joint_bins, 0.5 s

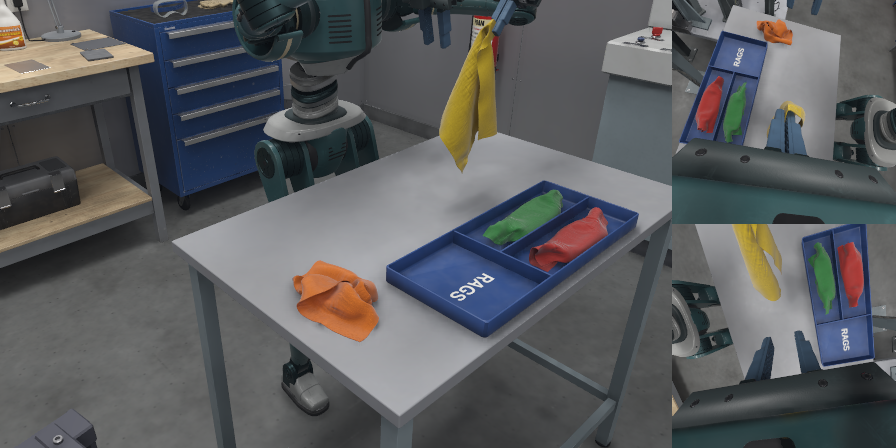R joints 108 35 -78 93 -66 98 -26, 445 -102 392, -1 26 -97, 100 0 -1, 30. L joints 81 41 -50 100 -70 90 -27, 444 93 381, 0 -65 -76, -100 1 -1, 2. Torso joints 467. Base. Camera 1201 -1049 665, -65 58 -49, 67 74 -2

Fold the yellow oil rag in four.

101 176 142 152 138 103 103 70 145 119 120 120 124 147 135 0 128 128 128 128
